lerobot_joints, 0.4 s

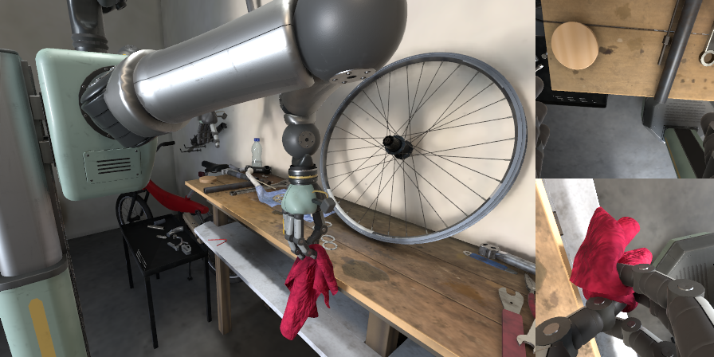R joints 129 69 -132 137 -83 1 -18, 358 -363 98, 0 -13 -99, -99 15 -2, 0, tips 0 -6 143, 23 -3 143, 0 12 149, -23 -16 138. L joints 141 53 -144 92 -79 27 -152, 521 450 214, 0 0 -100, 0 -100 0, 126, tips 0 76 145, 23 -74 147, 0 -74 147, -23 -74 147. Torso joints 729. Camera -23 -734 404, 57 77 -27, 80 -59 1
{"right_j1.pos": 128.6, "right_j2.pos": 68.5, "right_j3.pos": -132.3, "right_j4.pos": 136.9, "right_j5.pos": -83.1, "right_j6.pos": 1.5, "right_j7.pos": -17.9, "right_grip.pos": 0, "right_thumb_x.pos": 0.0, "right_thumb_y.pos": -5.9, "right_thumb_z.pos": 142.8, "right_index_x.pos": 23.0, "right_index_y.pos": -3.4, "right_index_z.pos": 142.9, "right_middle_x.pos": 0.0, "right_middle_y.pos": 12.1, "right_middle_z.pos": 149.3, "right_ring_x.pos": -23.0, "right_ring_y.pos": -15.6, "right_ring_z.pos": 138.3, "left_j1.pos": 140.7, "left_j2.pos": 52.8, "left_j3.pos": -144.2, "left_j4.pos": 92.3, "left_j5.pos": -78.5, "left_j6.pos": 27.3, "left_j7.pos": -151.7, "left_grip.pos": 100, "left_thumb_x.pos": 0.0, "left_thumb_y.pos": 75.7, "left_thumb_z.pos": 144.9, "left_index_x.pos": 23.0, "left_index_y.pos": -74.1, "left_index_z.pos": 146.5, "left_middle_x.pos": 0.0, "left_middle_y.pos": -74.1, "left_middle_z.pos": 146.5, "left_ring_x.pos": -23.0, "left_ring_y.pos": -74.1, "left_ring_z.pos": 146.5, "t1.pos": 729.0}

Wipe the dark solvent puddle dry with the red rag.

{"right_j1.pos": 132.2, "right_j2.pos": 78.9, "right_j3.pos": -138.8, "right_j4.pos": 127.0, "right_j5.pos": -83.7, "right_j6.pos": -5.7, "right_j7.pos": -36.2, "right_grip.pos": 0, "right_thumb_x.pos": 0.0, "right_thumb_y.pos": 19.6, "right_thumb_z.pos": 125.5, "right_index_x.pos": 23.0, "right_index_y.pos": -11.6, "right_index_z.pos": 138.4, "right_middle_x.pos": 0.0, "right_middle_y.pos": -14.9, "right_middle_z.pos": 137.3, "right_ring_x.pos": -23.0, "right_ring_y.pos": -15.8, "right_ring_z.pos": 138.2, "left_j1.pos": 140.5, "left_j2.pos": 52.6, "left_j3.pos": -144.2, "left_j4.pos": 92.1, "left_j5.pos": -78.4, "left_j6.pos": 27.4, "left_j7.pos": -151.7, "left_grip.pos": 100, "left_thumb_x.pos": 0.0, "left_thumb_y.pos": 75.8, "left_thumb_z.pos": 144.9, "left_index_x.pos": 23.0, "left_index_y.pos": -74.1, "left_index_z.pos": 146.5, "left_middle_x.pos": 0.0, "left_middle_y.pos": -74.1, "left_middle_z.pos": 146.5, "left_ring_x.pos": -23.0, "left_ring_y.pos": -74.1, "left_ring_z.pos": 146.5, "t1.pos": 728.9}
